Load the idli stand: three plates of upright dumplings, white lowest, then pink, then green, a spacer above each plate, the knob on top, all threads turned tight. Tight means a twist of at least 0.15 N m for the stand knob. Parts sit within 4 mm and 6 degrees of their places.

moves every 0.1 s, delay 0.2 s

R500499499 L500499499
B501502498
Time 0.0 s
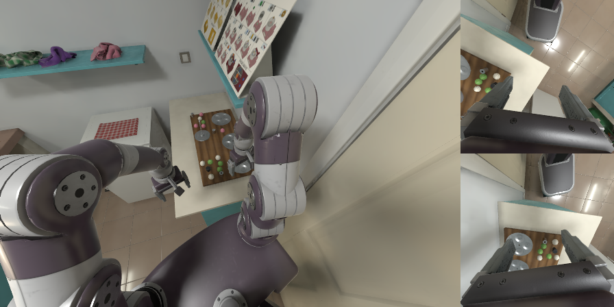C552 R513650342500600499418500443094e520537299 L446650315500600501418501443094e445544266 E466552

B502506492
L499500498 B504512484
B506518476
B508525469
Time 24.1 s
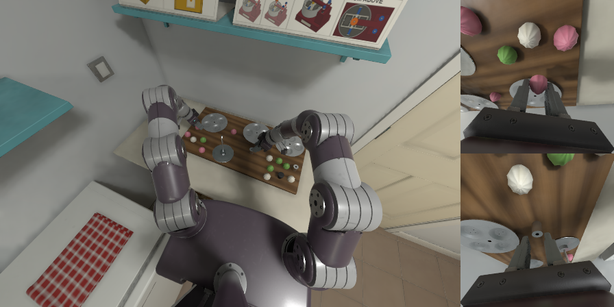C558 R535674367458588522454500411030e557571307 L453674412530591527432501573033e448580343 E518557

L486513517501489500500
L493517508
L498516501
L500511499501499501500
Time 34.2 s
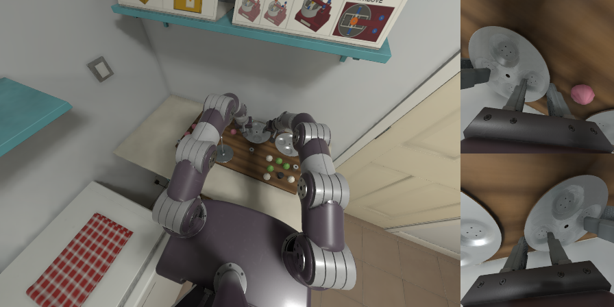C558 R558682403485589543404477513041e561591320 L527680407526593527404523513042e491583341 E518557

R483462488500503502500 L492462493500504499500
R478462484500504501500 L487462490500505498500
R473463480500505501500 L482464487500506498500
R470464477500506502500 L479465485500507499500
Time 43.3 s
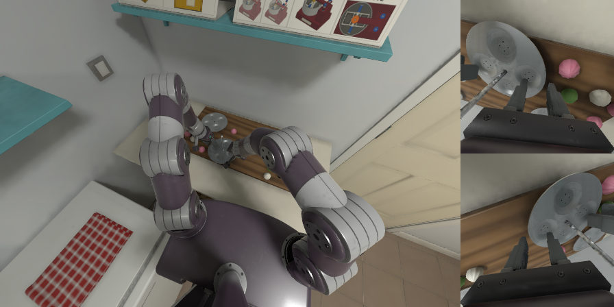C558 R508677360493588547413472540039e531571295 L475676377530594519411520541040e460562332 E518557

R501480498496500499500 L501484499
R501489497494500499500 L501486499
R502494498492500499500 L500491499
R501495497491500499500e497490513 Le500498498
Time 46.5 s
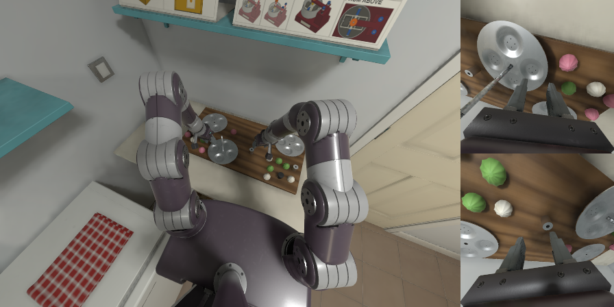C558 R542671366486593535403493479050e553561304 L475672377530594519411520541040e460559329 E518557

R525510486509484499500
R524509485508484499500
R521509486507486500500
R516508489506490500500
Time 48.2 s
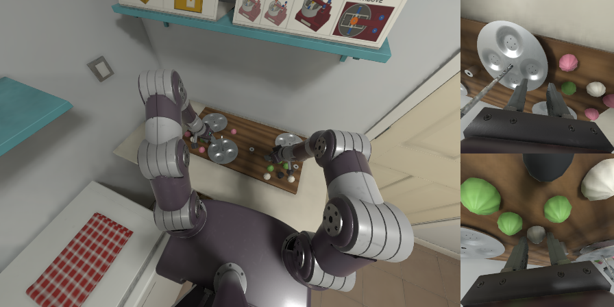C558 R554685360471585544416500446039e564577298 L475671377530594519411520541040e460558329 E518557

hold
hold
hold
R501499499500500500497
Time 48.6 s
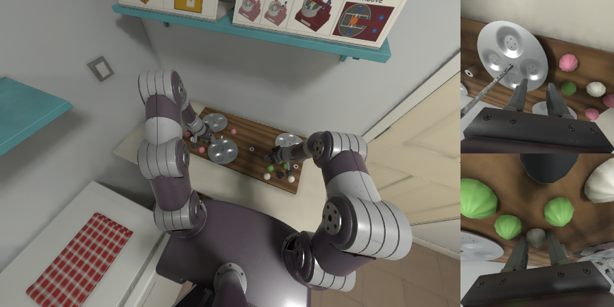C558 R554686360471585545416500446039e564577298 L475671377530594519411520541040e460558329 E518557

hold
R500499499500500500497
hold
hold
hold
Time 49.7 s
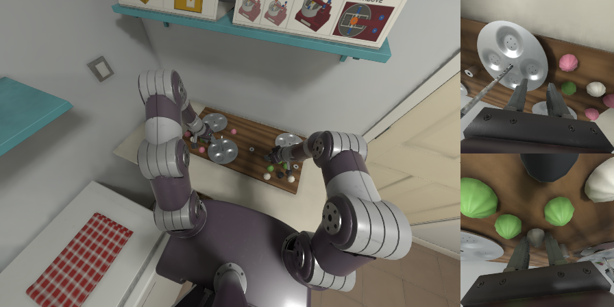C558 R554685360471585544416500446033e564577298 L475671377530594519411520541040e460558329 E518557

hold
hold
R500500499500500500496
R500500499500500500509
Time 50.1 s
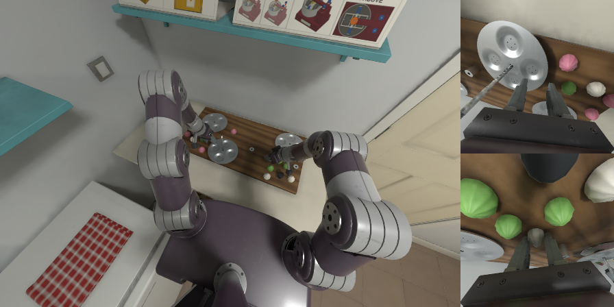C558 R554685360471585544416500446031e564577298 L475671377530594519411520541040e460558329 E518557

R500500499500500500497
R500499499500500500509
R500497499 L499499499499499501510
R499488499 L492500503498496502500
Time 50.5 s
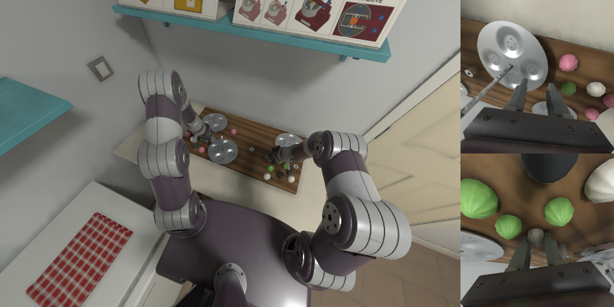C558 R554686360472585544416500446030e564577298 L475671377530594519411520541040e460558329 E518557

R497478500501499500500 L483502507496493504500
R484473504501495500500 L473503511494490506500
R469474509500490500500 L467504514493487508500
R456482513499486500500 L464505516492485509500
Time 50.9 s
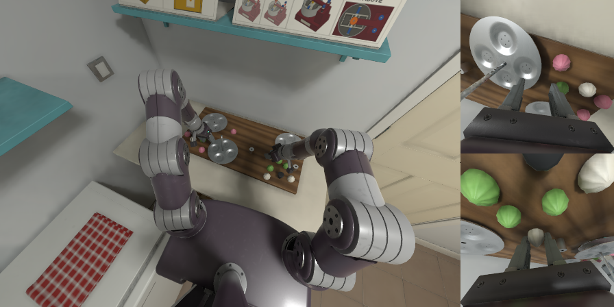C558 R551678361470585544417501444031e563571297 L469672380523596516407518531050e458560332 E518557

R450490515500483500500 L462505516491484509500
R448494515500483501500 L462505515491485510500
R448493515500483501500 L464504514492486510500
R449494515500482501500 L472502510494488508500
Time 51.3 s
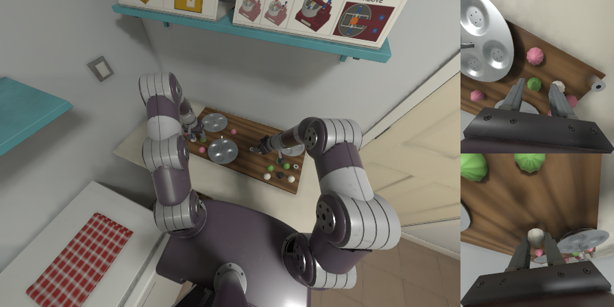C558 R532673367462585536432500427031e555569302 L453674387509599506401508509050e455566337 E518557

R449494515501482501500 L481501507496491505500
R449494514501483501500 L491500503498496503500
R450494514501483500500 L497499500
R456497513501485500500
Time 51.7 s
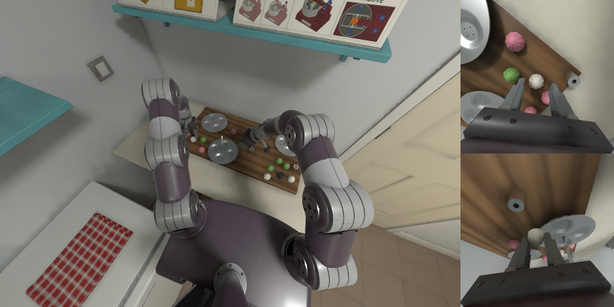C558 R510671373454585525452500412031e545574308 L445676390501600500400501495050e453571340 E518557

R464501511500488501500
R477508507500492501500
R489513502501496501500
R498510500
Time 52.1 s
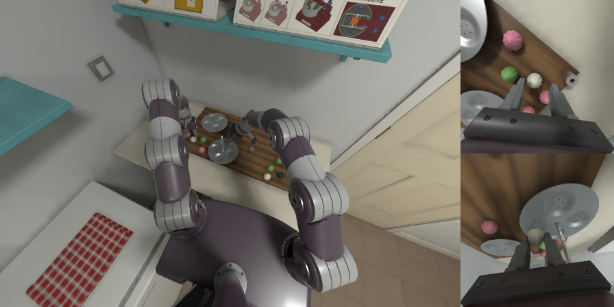C558 R495672378451585516469500405031e538582313 L445675390500600500400500496050e453571340 E518557

hold
R501499499500500500500
hold
hold
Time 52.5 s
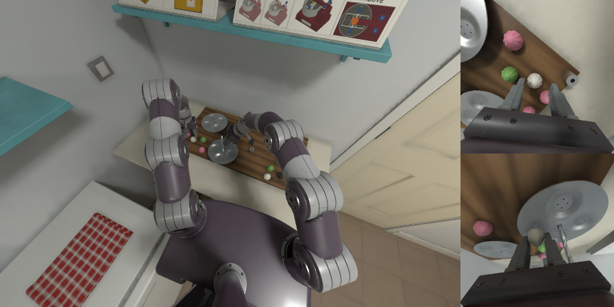C558 R494675379450585516470500405031e537585314 L444675390500600500400500496050e453571340 E518557

hold
hold
R501503498 L503508501500500500489
R501508497 L506517503
R501510498 L505521502
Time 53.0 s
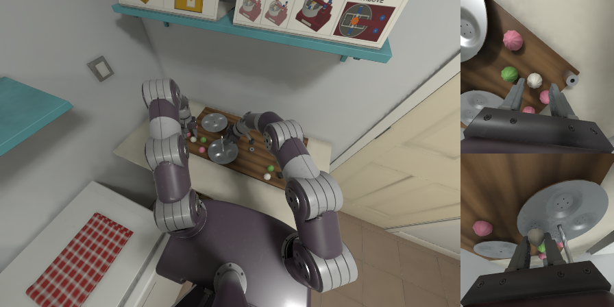C558 R494675379450585516470500405031e537585314 L445676390500600500400500496050e453572341 E518557

R501508499 L502518500
L501511499
hold
hold
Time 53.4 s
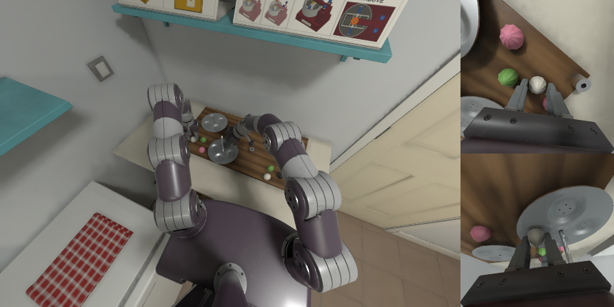C558 R494679378450585516470500405031e537588315 L446684391500600500400500496039e453577343 E518557

L500498498
hold
hold
R500499499500500500510 L501499499
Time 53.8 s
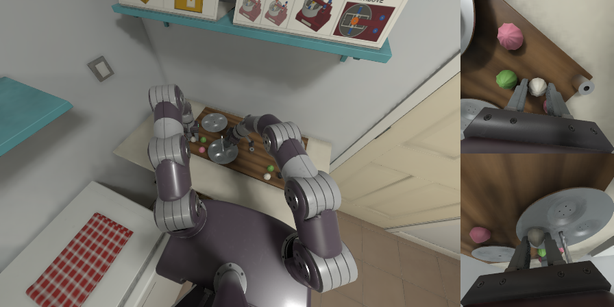C558 R494679378450585516470500405031e537588315 L446684392500600500400500496039e453577343 E518557

hold
R501499498
hold
hold
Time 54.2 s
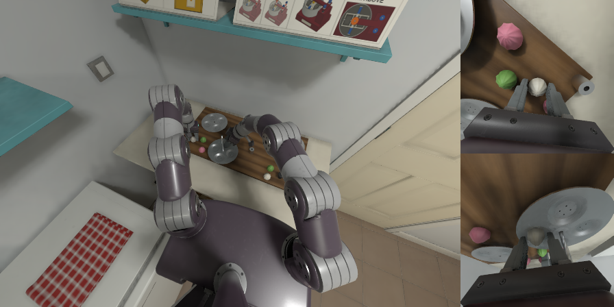C558 R494679378450585516470500405041e537588315 L446685392500600500400500496039e453577343 E518557

hold
L500499499500500500497
hold
hold
hold
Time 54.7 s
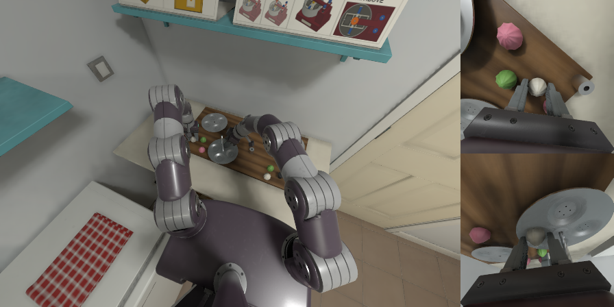C558 R494679378450585516470500405041e537588315 L446685392500600500400500496036e453578344 E518557

L501498498500500500497
hold
hold
L501499499
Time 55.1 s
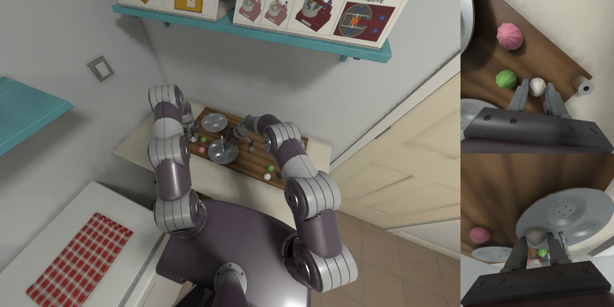C558 R494679378450585516470500405041e537588315 L446684391501600500400501496034e453577343 E518557

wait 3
R501487499 L501487498
R503476499500500500509 L504475497500498500497
R511475498500499499500 L516469491501493500496
R519481498500498499500 L529472483500488501509
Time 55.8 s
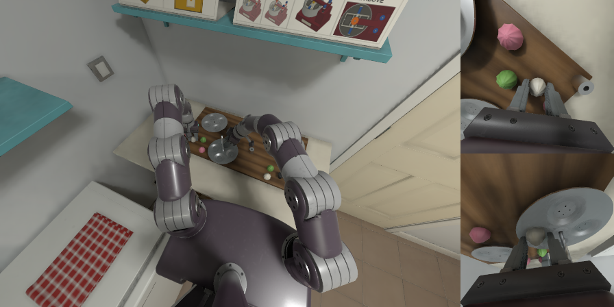C558 R494676378450585516470500405041e538584314 L446681391501600500400501495034e454574342 E518557

R523485498500498499500 L539480478500484501497
R525487496500497498500 L544487477500481500500
R530494483500495496500 L545491475499480499500
R537502468499493494500 L544492475499481499496
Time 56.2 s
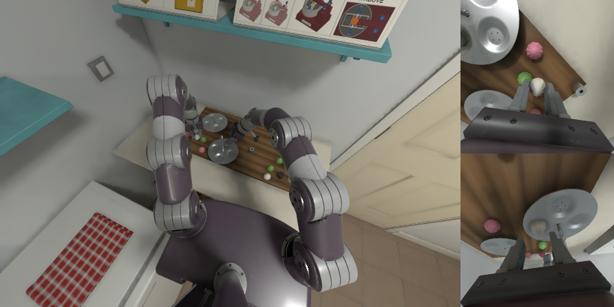C558 R501669378451586515472500404050e542579313 L458672385499600501403500477032e462563336 E518557

R540507457499493493500 L541495476500483500509
R540508455499492493500 L536498480500485500500
R539509454499492493500 L524507487500490499497
R539510454498492493500e515484488 L512514493499495499509e504505503
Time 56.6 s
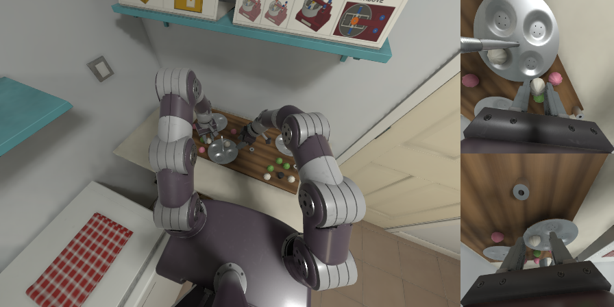C558 R516669365457589510481502402050e549570307 L476669376500600501412500452030e472558331 E518557

R538511455498491493500e515485489 L503512497e503508506
R538510455498491493500 Le502503503
R538510455498492493500 L500500499501500500500
R537509457499492493500
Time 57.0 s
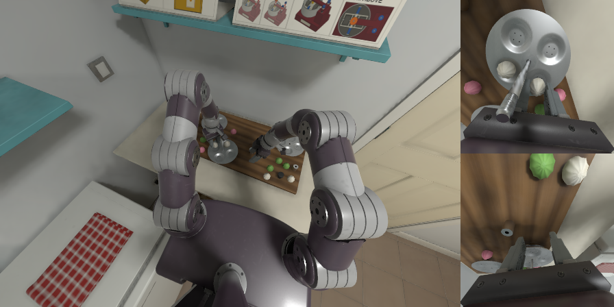C558 R532674347464593504493502400050e555564301 L480674373500600499416500446031e474561333 E518557

R529507465499494494500
R521505475499496496500
R511503486499498497500
hold
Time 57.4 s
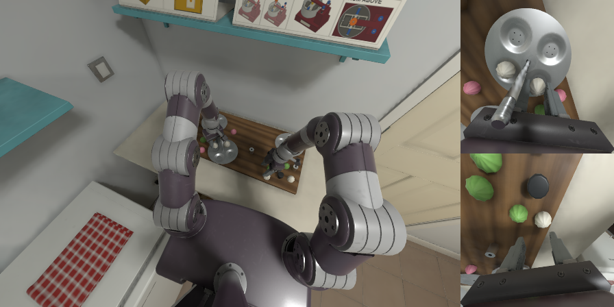C558 R545677332471596500503501400050e560561297 L480674373500600500416500446031e473561333 E518557

hold
R500499499
hold
hold
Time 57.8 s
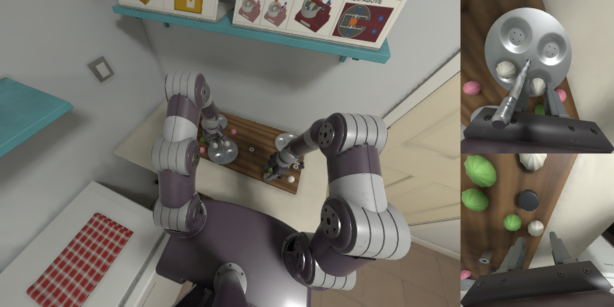C558 R547678330473596499504500400050e560561296 L480674373500600500416500446031e474561333 E518557

hold
R499509499500500500497 L500504498
R498518500500500500496 L499508496
R497522500 L499510497
R497519499500500500497 L500508499
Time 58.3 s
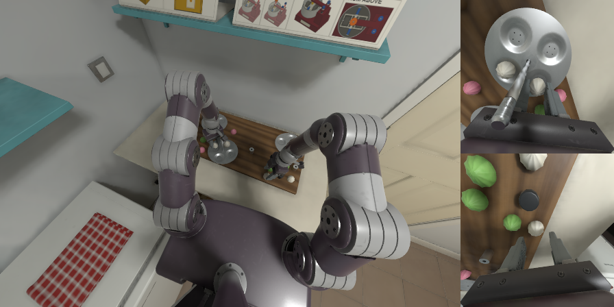C558 R547680330473596499504500400046e560564298 L480676373500600500416500446031e474562334 E518557

R498511498 L500505498
R499504499501500500497
hold
hold
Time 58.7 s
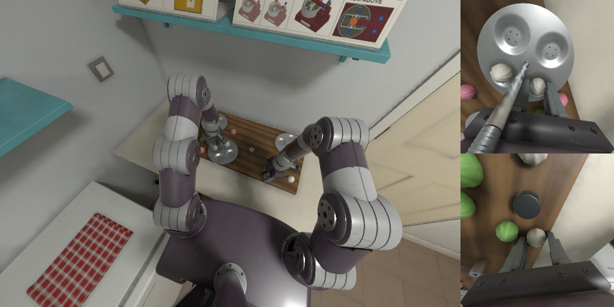C558 R546687330473596498504499400040e559568300 L480679372500600500416500446031e474563334 E518557

hold
R500499499500500500497 L501499500500500500510
L501499500500500500509
R500499499500500500497 L500499499
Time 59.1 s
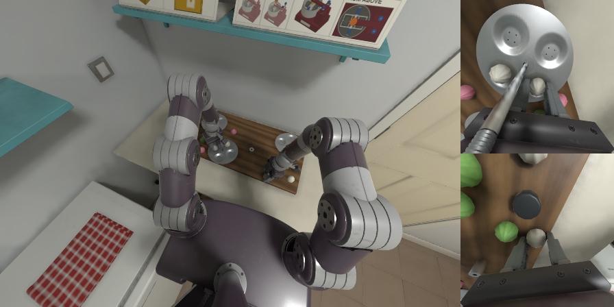C558 R546687330473596499504500400037e559568301 L480679372500600500416500446032e474564335 E518557

hold
hold
hold
hold
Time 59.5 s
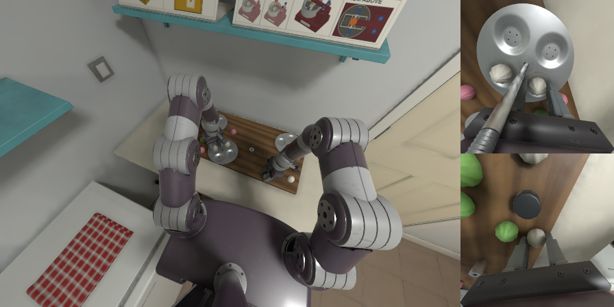C558 R546687330473596499504500400034e559568301 L480679373500600500416500446040e474564335 E518557

R500499499500500500497
R500499499500500500496
R500499498500500500509
R501499498500500500497
R501499499
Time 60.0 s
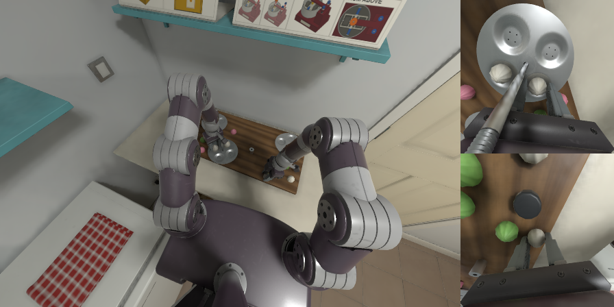C558 R546687330473596499504500400032e559568301 L480679373500600500416500446040e474564335 E518557

hold
R500499499500500500496
R500499499500500500509
R500500499500500500497
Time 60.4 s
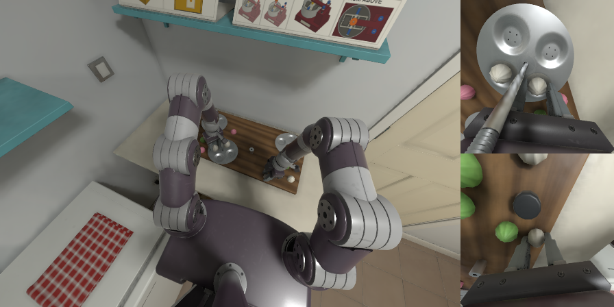C558 R546687330473596499504500400030e559568301 L480679373500600500416500446040e474564335 E518557

R500500499501500500496
R500499499501500500509
R500499499500500500497
hold
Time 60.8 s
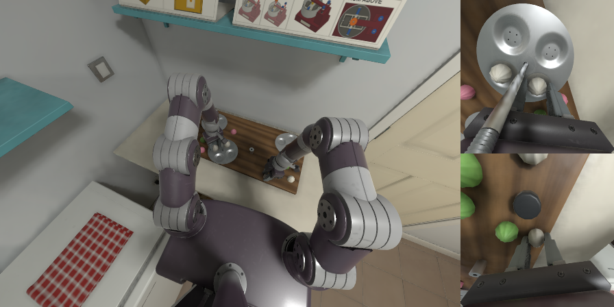C558 R546687330473596499504500400029e559568300 L480679373500600500416500446040e474564335 E518557

R500500499500500500509
R500498499 L500497499
R500488499 L500487499
R497477500500501500500 L497475498500501500500
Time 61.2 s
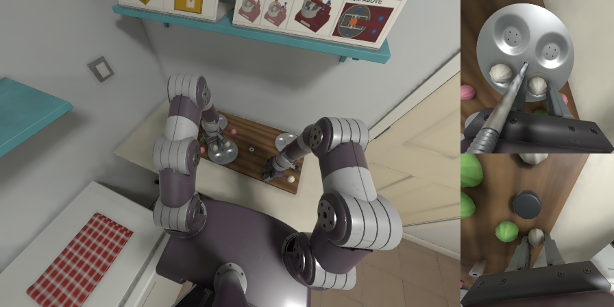C558 R546687330473596499504500400030e559568300 L480679373500600500416500446040e474563335 E518557

R487468504500505500500 L486467496502506501500
R475466509500510501500 L473466494504512502500
R463471514500514501500 L464472493505516502500
R457479517500517501500 L460481492505518502500
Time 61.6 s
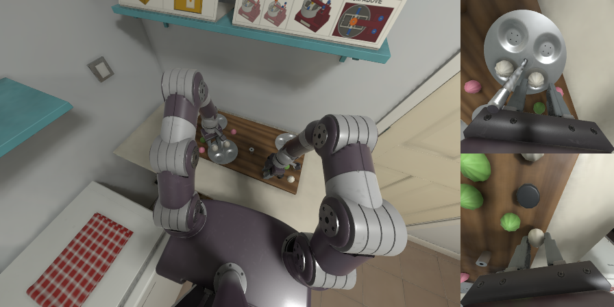C558 R542677331473596501499500400030e555560295 L476668372500600502413501451040e470555327 E518557

R455487519500518501500 L460491493505518502500
R455492520500518501500 L462499493504517502500
R455496520500518501500 L470503494504514502500
R455499520500519501500 L479503495503510502500
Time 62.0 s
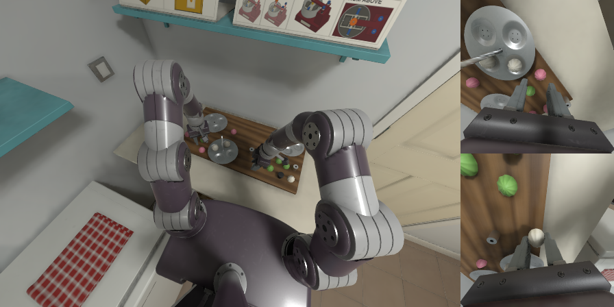C558 R525669339474596507475500403030e546557295 L460662369499599510403502474040e462549322 E518557

R455501519501519501500 L489501496502505502500
R456502519501518501500
R455502519501518501500
R456503519501518501500
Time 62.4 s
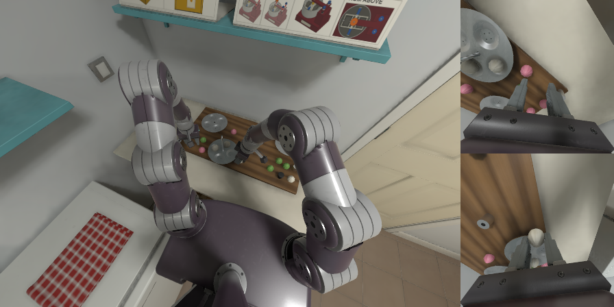C558 R506669347477596514450500413030e534561298 L452663368498599514401500487040e459549321 E518557

R461504517501517501500
R468507514500514501500
R480512508500509501500
R491516503
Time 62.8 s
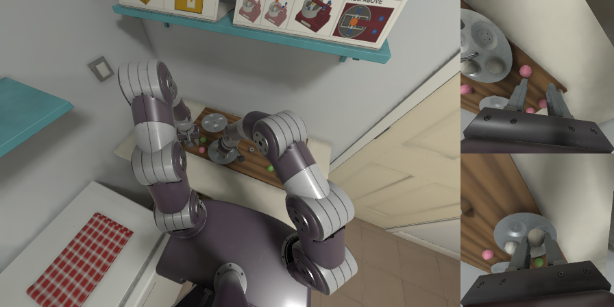C558 R489671355481596519430500428030e524567301 L452663368498599514401500486040e459549321 E518557

R498512501
hold
hold
hold
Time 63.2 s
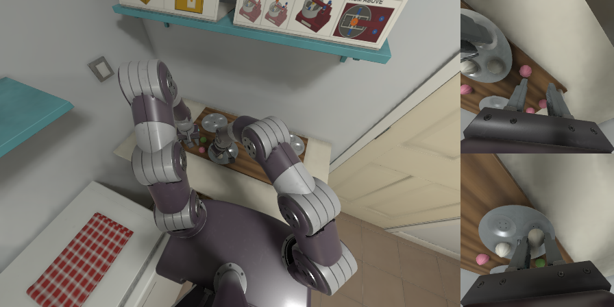C558 R485676357482596520426500432030e521572302 L453663368498599514401500486040e459549320 E518557

hold
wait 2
R501503498
R501508498
R501510498
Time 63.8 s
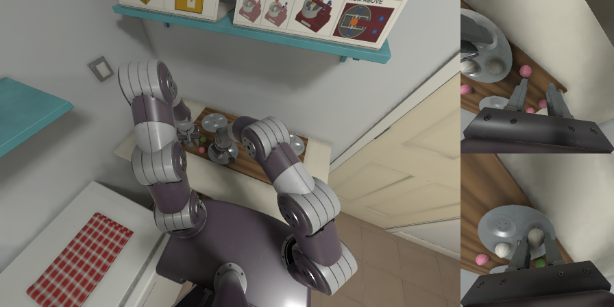C558 R485677357482596520427500432030e521572302 L453663368498599514401500486040e459549321 E518557

R500508499
R500504499
hold
hold
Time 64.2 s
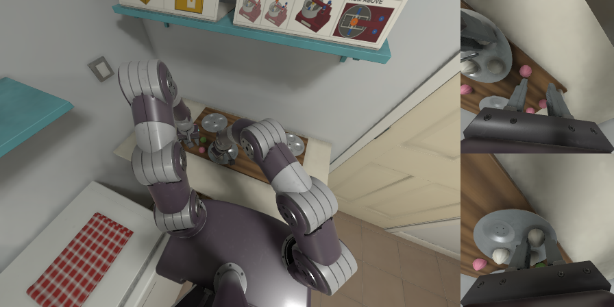C558 R485681357482596520427500432030e521574303 L453663368498599514401500486040e459549321 E518557

hold
hold
R501499499500500500510
hold
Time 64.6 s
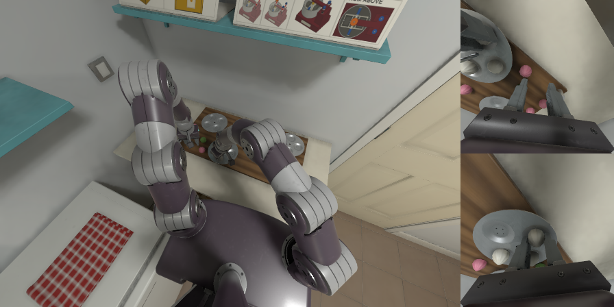C558 R485681357482596520427500432030e520574303 L453663368498599514401500486040e459549321 E518557

hold
hold
hold
hold
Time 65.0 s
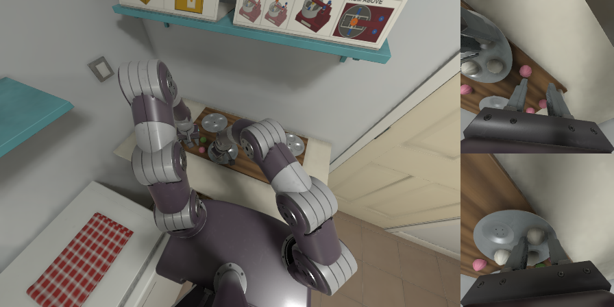C558 R485681357482596520427500432040e521574304 L453663368498599514401500486040e459549321 E518557

R501493499
R501487498
R501484498
R503484498501500500510
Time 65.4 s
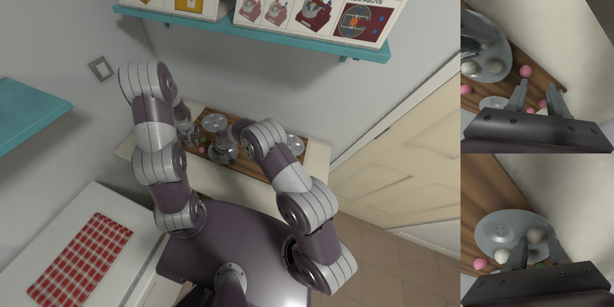C558 R485678357482596520426500432040e521573303 L453663368498599514401500486040e459549320 E518557

R511486496500499500500
R520489493500498500500
R525491491500498500500
R527492491500497500500
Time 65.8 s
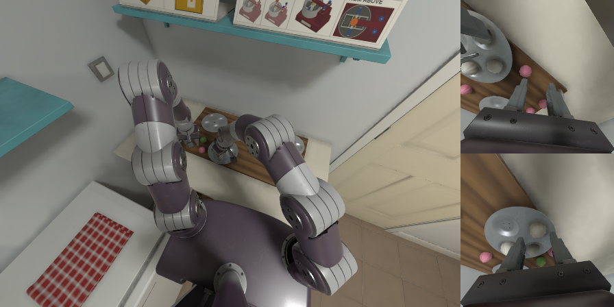C558 R490673356481596520427500431050e524567301 L453663368498599514401500486040e459549321 E518557

R538493488500496500500
R549495484500495500500
R556497482500495499500
R557500481500494499500 L501498499500500500500
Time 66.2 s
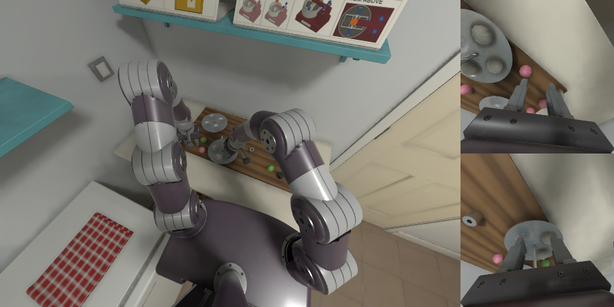C558 R505670351480596519431500427050e534561298 L453663368498599514401500486040e459549321 E518557

R557502481500494499500
R556505481499494499500
R556506482499494499500
R557507482500494499500
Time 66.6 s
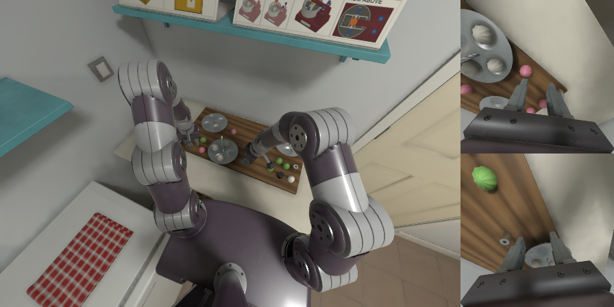C558 R528671344478596518438500422050e547558295 L452663368498599514401500486040e458549321 E518557

R557507482500495499500
R557507481500495499500
R557507481500494499500e533503497 Le500500499
R557507482499494499500
